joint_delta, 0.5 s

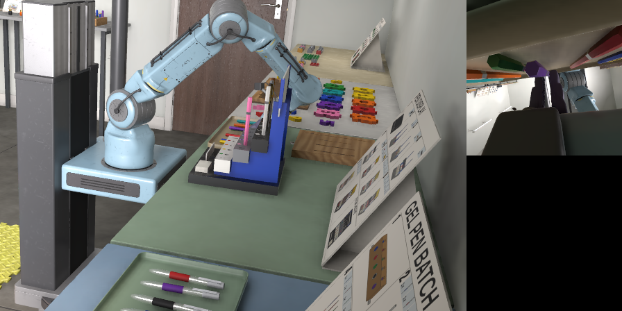R joints 16 41 41 104 -40 106 -4, 416 103 29, -73 -1 -69, 1 -100 0, 8. Torso joints 331. Base. Camera 667 -1573 494, -17 93 -31, 97 21 9

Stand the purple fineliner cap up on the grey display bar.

R503485504493495528485492 B500500500
